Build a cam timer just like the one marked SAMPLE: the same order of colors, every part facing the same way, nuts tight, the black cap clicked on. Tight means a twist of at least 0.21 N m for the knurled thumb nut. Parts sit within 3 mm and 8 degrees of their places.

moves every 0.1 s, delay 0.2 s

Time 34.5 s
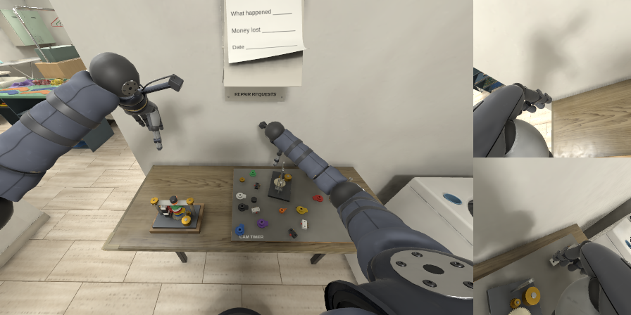C541 R557626397503600500589497545096t515490624i521605624m504605625r487604622l472602604e579599322 L437569361500600500534500406096t515512623i521394624m504394625r487393622l472396602e394557286

R537513478497489499500t499512500i500489500m500488500r500488500l500487501
R542521475497488499500t500513500i500489500m500488500r500488500
R542522475497488498500t500505500i500489500m500488500r500489500l499494499
R541521475497488498500t500503500i500495500m500495500r500495500e546481464
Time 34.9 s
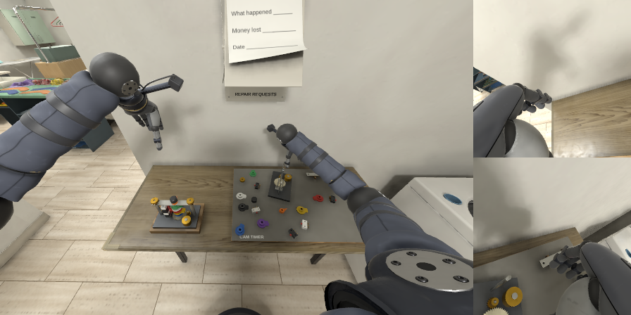C541 R568627390505600497584497555065t515509625i521589626m504588625r487587622l473584611e592598315 L437569361500600500534500406096t515512623i521394624m504394625r487393622l472396602e394557286

R541520475497488498500t500502500i500495500m500495500r500497500
R541520475498488498500t500498500i500499500m499500500
R542521475498488498500t500503500i500497500m500498500
R542521475498488497500t500502500
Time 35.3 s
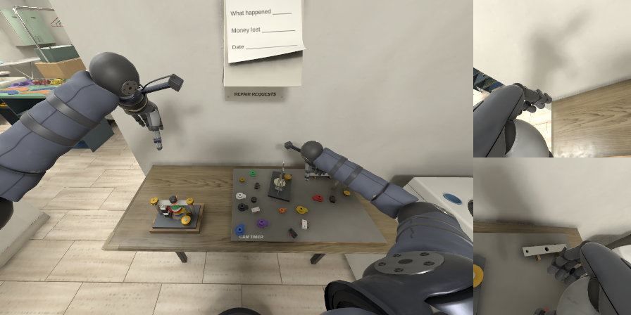C541 R586636379509599494572498569048t515516625i521579626m504578625r487577622l472578610e612591298 L437569361500600500534500406096t515512623i521394624m504394625r487393622l472396602e394557286

R540521476498488497500t500504500i500497500
R532517480497490498500t500501500i500499500
R523512485498493499500e496450509
R513506491e497478504
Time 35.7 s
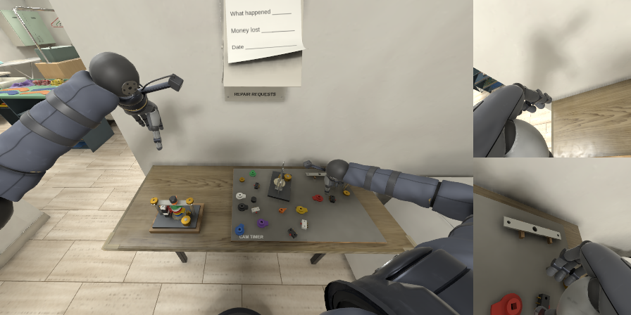C541 R605646368514599494557497582043t515518625i521576626m504576625r487577622l472578610e624564289 L437569361500600500534500406096t515512623i521394624m504394625r487393622l472396602e394557286

R505502497500499500500e499493501
hold
hold
R500508500
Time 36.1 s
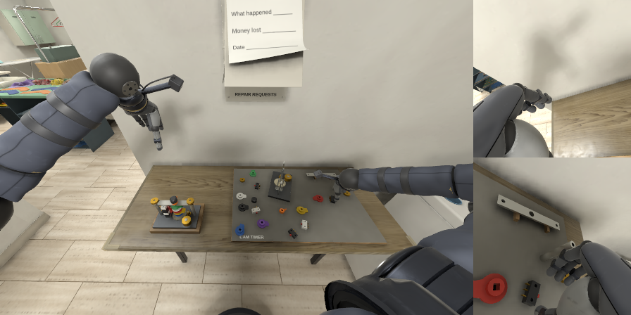C541 R612649364515599493552498586043t515518625i521575626m504576625r487577622l472578610e623550292 L437569361500600500534500406096t515512623i521394624m504394625r487393622l472396602e394557286

R501516500500500499500
R501517500
R501515499
R500511500500500500500
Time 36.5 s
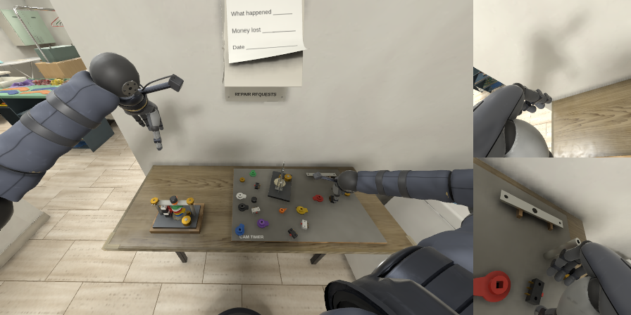C541 R612653364516598493552498586043t515518625i521576626m504576625r487577622l472578610e624556291 L437569361500600500534500406096t515512623i521394624m504394625r487393622l472396602e394557286

R499506500
R499502500
R500501500
hold
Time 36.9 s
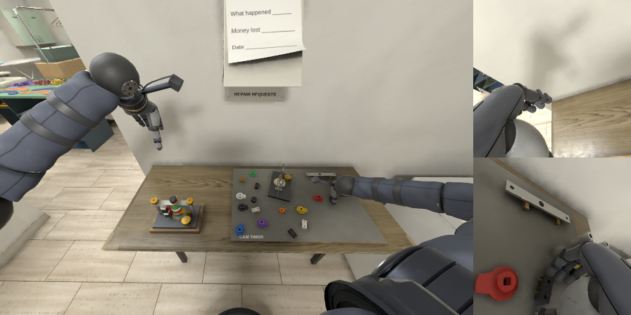C541 R612658364516598493552498586043t515518625i521575626m504576625r487577622l472578610e624563289 L437569361500600500534500406096t515512623i521394624m504394625r487393622l472396602e394557286

hold
Rt500505500i500494500m500495500r500495500l500496500
hold
Rt500505500i500494500m500495500r500495500l500496500
Rt500501500i500498500m499500500r500496500l500495500
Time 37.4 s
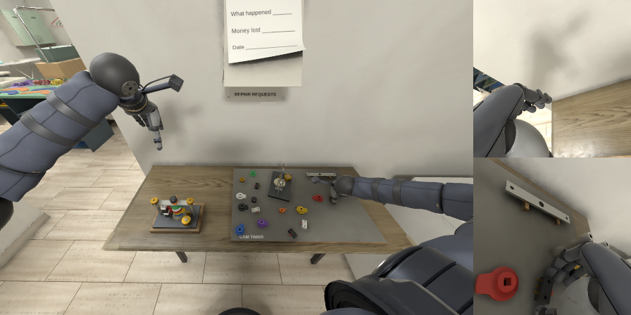C541 R612658364516598493552498586038t515520625i521574626m504573625r487574622l472576610e624564289 L437569361500600500534500406096t515512623i521394624m504394625r487393622l472396602e394557286

Rt501512497i500492498m500497499
Rt502523493i500486496m500494498
Rt502521494i500486497r500495500l501496500
R500500499t502513497i500488498m500498500
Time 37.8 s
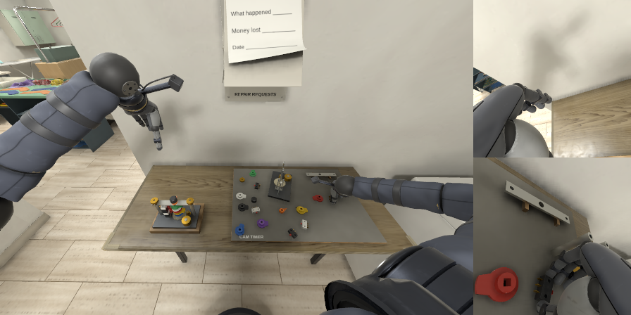C541 R612658364516598493552498586029t515526624i521571626m504569625r488569622l472570610e624564289 L437569361500600500534500406096t515512623i521394624m504394625r487393622l472396602e394557286

R500497500t502510498i500489498
R500492500t502505499i500490498m500502501
R492485502500494500500t502500500i499493499m500503501
R479478504500484500500t502499501i499495499
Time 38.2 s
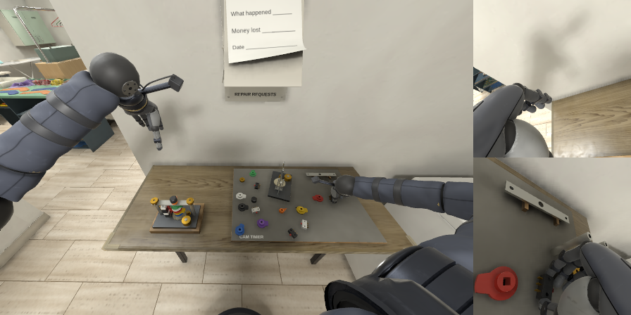C541 R612657364516598493552498586026t514528623i521572626m504566624r488564622l473567610e624563289 L437569361500600500534500406096t515512623i521394624m504394625r487393622l472396602e394557286

R468473506500476500500t501500500
R463472507500472500500t501503499m500501500
R461472508500470500500t500505499i500495499m500499500r500498500l500498500
R461472508500470500500t500506499e489468508
